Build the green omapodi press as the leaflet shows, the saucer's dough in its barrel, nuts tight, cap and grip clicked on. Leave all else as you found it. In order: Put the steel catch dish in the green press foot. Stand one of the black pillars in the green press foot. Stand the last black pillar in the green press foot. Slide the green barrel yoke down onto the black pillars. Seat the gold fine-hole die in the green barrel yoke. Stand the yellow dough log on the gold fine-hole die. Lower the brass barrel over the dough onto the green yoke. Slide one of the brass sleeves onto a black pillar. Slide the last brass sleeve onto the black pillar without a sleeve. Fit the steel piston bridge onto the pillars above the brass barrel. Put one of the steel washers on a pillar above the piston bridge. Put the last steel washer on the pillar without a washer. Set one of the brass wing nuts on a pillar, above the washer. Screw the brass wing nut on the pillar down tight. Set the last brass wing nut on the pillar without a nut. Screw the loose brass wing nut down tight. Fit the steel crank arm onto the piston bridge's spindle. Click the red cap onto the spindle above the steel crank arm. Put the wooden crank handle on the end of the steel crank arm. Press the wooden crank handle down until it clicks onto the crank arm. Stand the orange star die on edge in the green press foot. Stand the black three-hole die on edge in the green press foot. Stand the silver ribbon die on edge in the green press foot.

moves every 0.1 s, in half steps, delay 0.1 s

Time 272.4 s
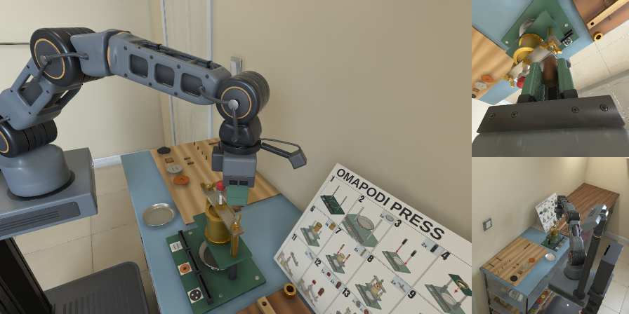C529 R504576351499600501498501400023e425519379

R500502500
hold
hold
R500500500500500500511
hold
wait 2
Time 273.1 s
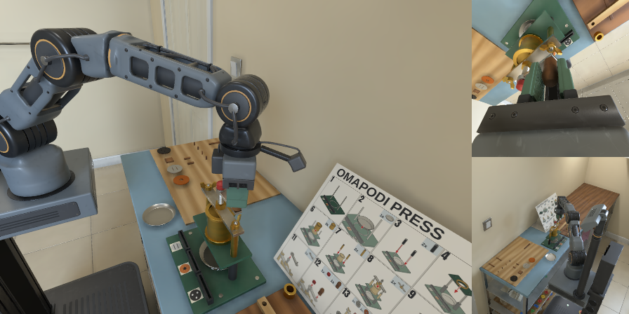C529 R504577351499600501497501400024e425519379

hold
hold
R500484500
R498456500502500500500
R490444503514502497526
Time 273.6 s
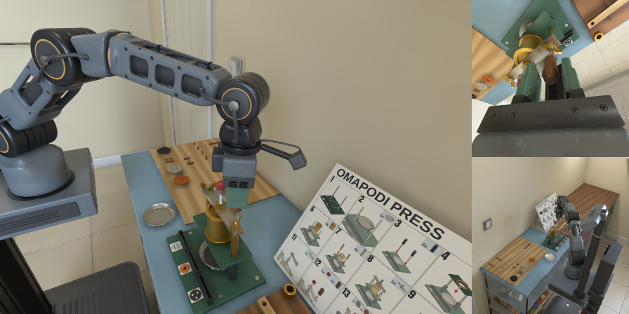C529 R504575351499600501497501400034e425519379

R476452504535506488500
R464474504552510481500
R460488504560516478500
R464500506560520476500
R472504503558522476500
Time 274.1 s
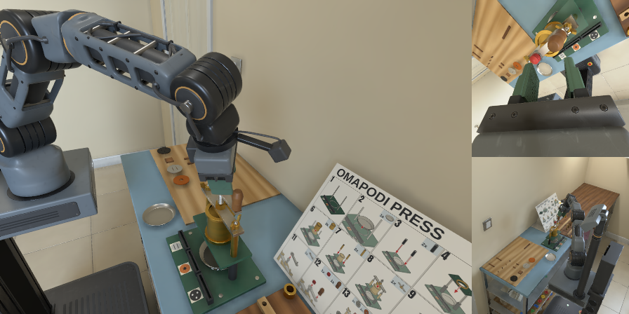C529 R497567353514592537492539408045e417513374

R480508502558524474500
R488510499558526474500
R498514498556530474500
R504516496554532475500
R508518495552534475500
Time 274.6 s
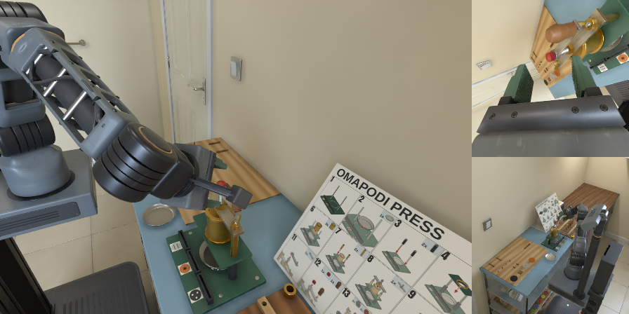C529 R493569352544557569487580442060e409510367

R513518493550536475500
R515520490548538475500
R517524486546542475500
R517524486542544478500
R515522488536544480500
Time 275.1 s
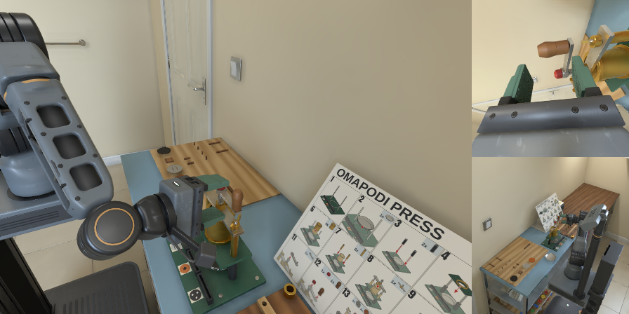C529 R497574350576513564495599485060e409514361

R511516491525534487500
R505508493512516495500
hold
hold
hold
R509498507
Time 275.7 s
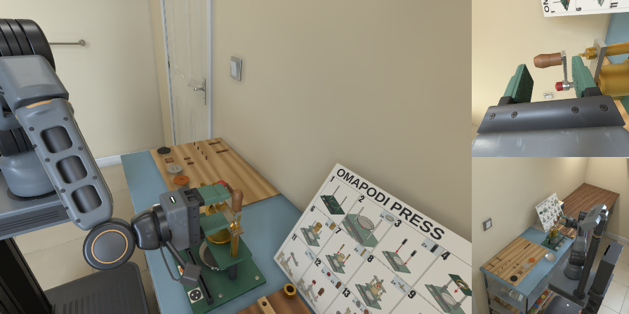C529 R499577348587499549501600501060e411516361

R519498512500502500500
R528500515
R530500515
R530500515
R525500514500500500470
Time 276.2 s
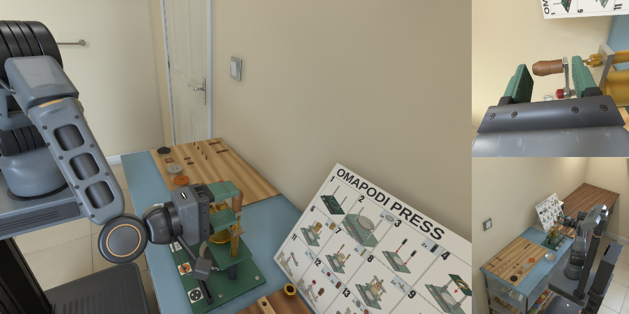C529 R504577351588499548501600501060e414517362

R517500510
hold
hold
R500500500
hold
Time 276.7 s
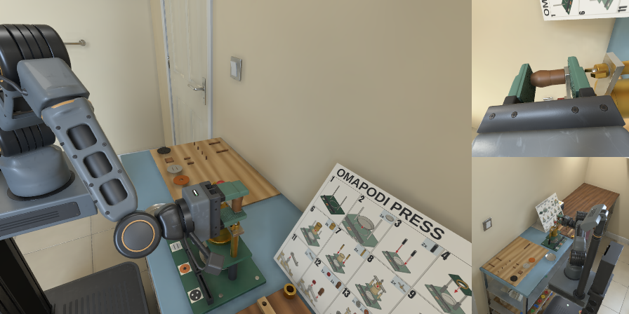C529 R507577353588499548501600501050e415518363

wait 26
R500500500500500500511
hold
hold
hold
R496500498
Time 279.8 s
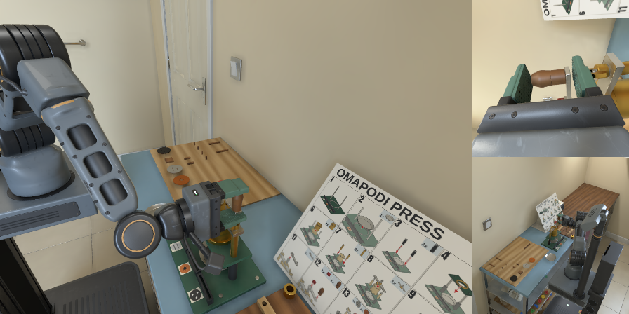C529 R507577353588499548501600501060e415518363

R475500488
R448502479502500504508
R427510495514502517500
R418522524525502534500
R417532553535506545500
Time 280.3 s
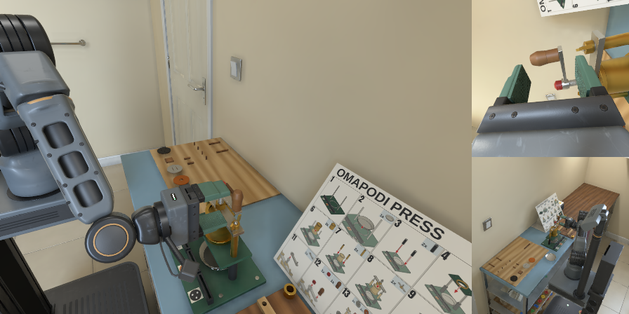C529 R496579351588503547493600507068e411515362

R420536566539508550500
R423542578539510552500
R426546588539508552500
R433548597535504551500
R444552604533498547500
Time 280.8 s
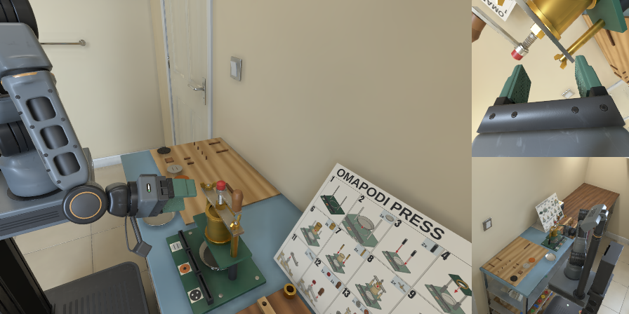C529 R478588367586524546457583537068e401503371

R455554611526490544500
R465556614522484540500
R471554615518480536500
R474556617514478537500
R474556617512476537500
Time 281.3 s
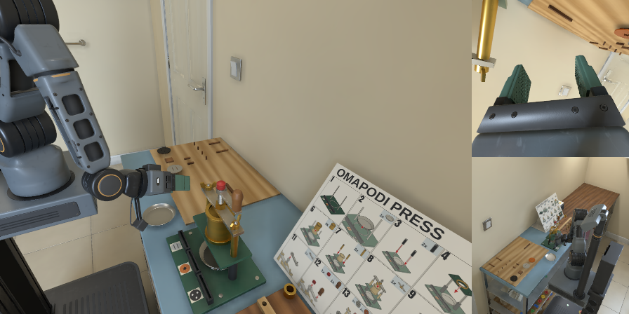C529 R465603398565544562425547546068e405502379

R473556615510476537500
R475556613506476536500
R475554611502478536500
R475554611500480536500
R474552605497482534500
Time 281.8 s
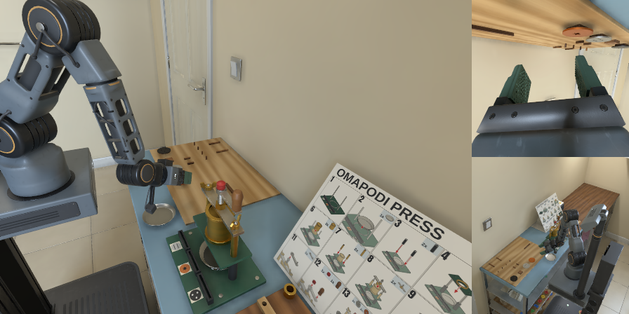C529 R458618428534557574406516530068e416507392

R480548584497486526500
R487540556498490518500
R495526527
hold
hold
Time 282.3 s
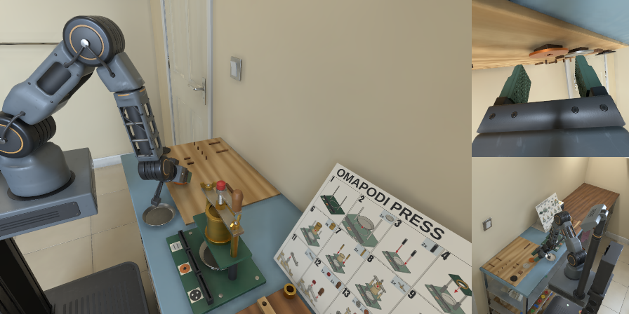C529 R454628444516563576402500521068e424514404

hold
hold
R503510512
R504518524
R507524529
R505520526500500500481
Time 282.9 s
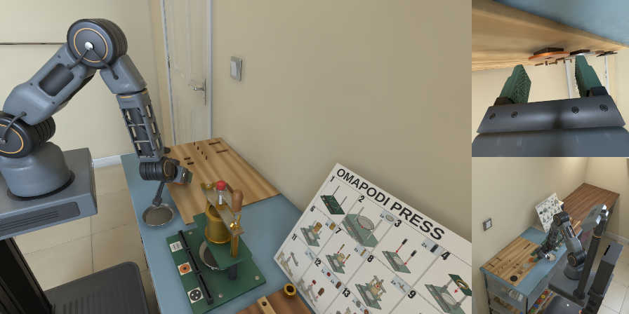C529 R454629445517563576402500521068e426516406

R503512514
R500504504
hold
hold
hold
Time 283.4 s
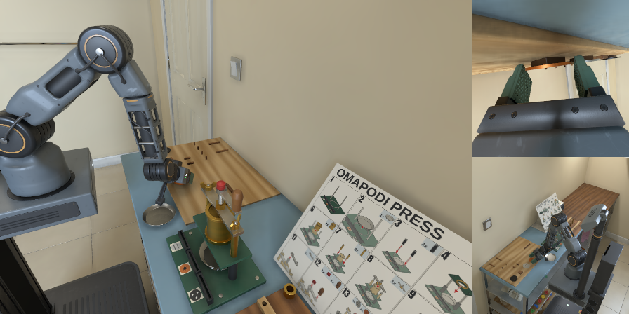C529 R455632449517563576402500521061e428519408

hold
hold
R500494500
R501470494498498496500
R504446483495494490500
R511446453489484473500
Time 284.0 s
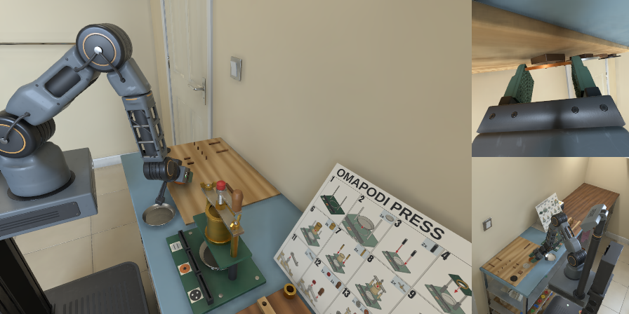C529 R455630449517563576402501521059e426517408

R519460426483474455500
R523470409479468448500
R521476409477468446500
R521480411475468446500
R521480413473468448500
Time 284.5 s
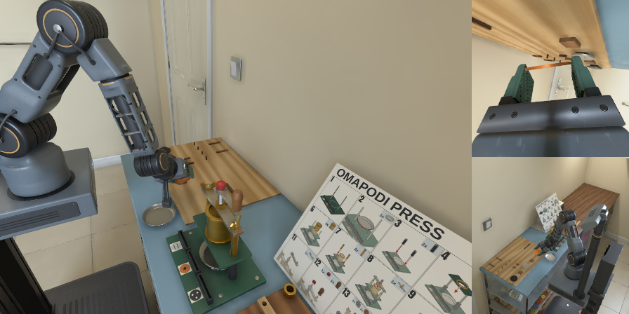C529 R460619431525566571408539497059e417508397

R523478413469468449500
R522478415467466451500
R522480417465466453500
R522480415465466453500
R520480418463466455500
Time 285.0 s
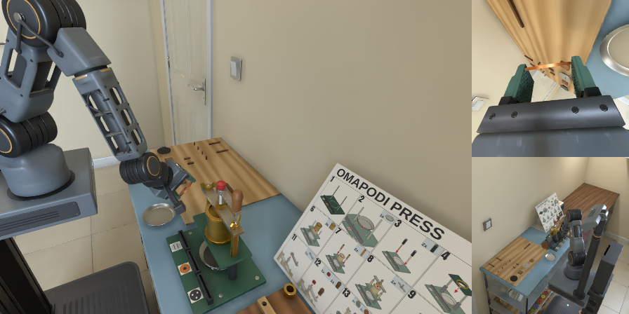C529 R466614409537570561440568459059e411504388

R520480418462464458500
R520480420460464460500
R520480420458464462500
R518480420456462462500
R518480422456462464500
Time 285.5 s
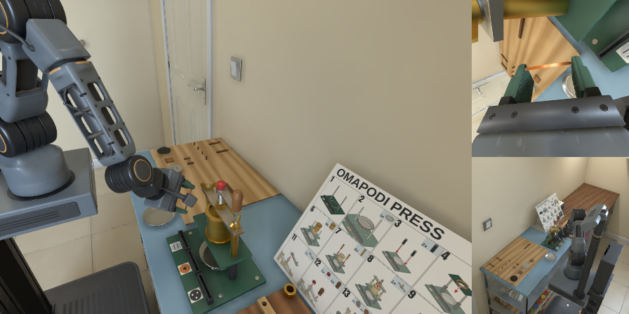C529 R471609388547573551486563423059e406502381

R518482422456462466500
R518486422455462468500
R518500422453460471500
R518518424453462475500
R516554436462468480500
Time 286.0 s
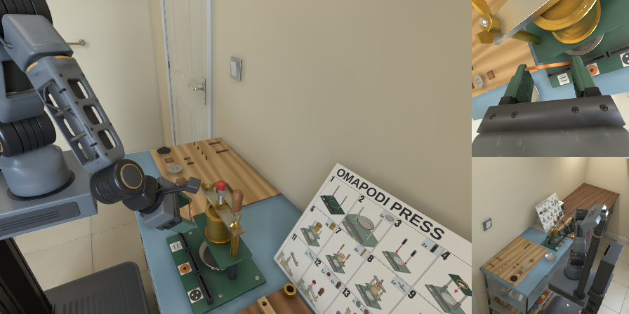C529 R476606367554575539530526408059e404503376

R510584455472476485500
R504590476483486492500
R501572492
R500538500
R500514502
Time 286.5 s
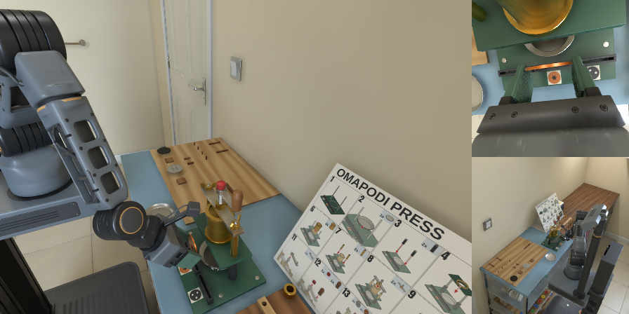C529 R479623357557576532549501413059e413514366

hold
hold
hold
R498500502
R498504502
R498508500
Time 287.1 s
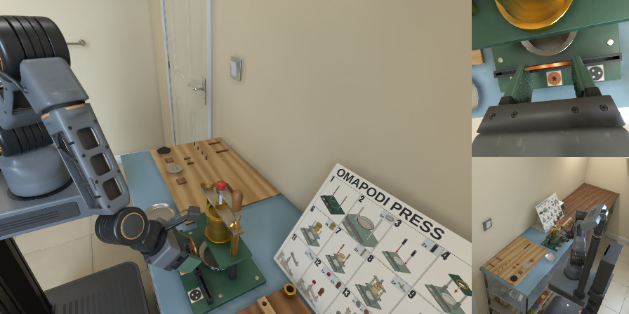C529 R479625357557576532548501413059e414515366

R500510500
R500510500
R500512500
R500512500
R500512500
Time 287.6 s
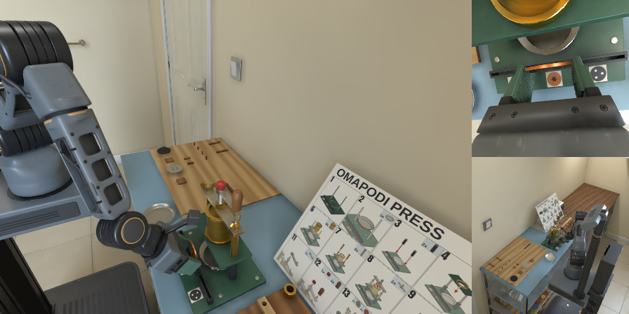C529 R479628357556576532549501413059e415517365

R500512500
R500512500
R500508500
hold
R500500500
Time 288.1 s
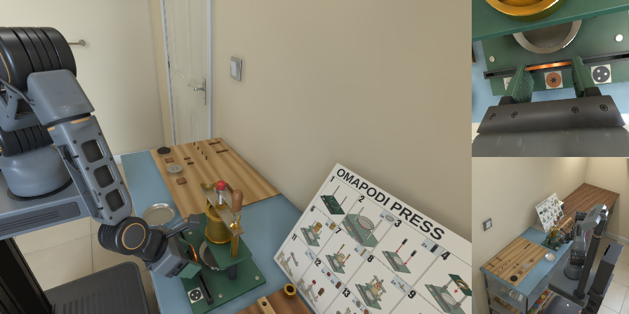C529 R479631357557576532548501413059e417519364

hold
R500500500500502498510
R500500500500502498505
R500500500500500500500
hold
hold
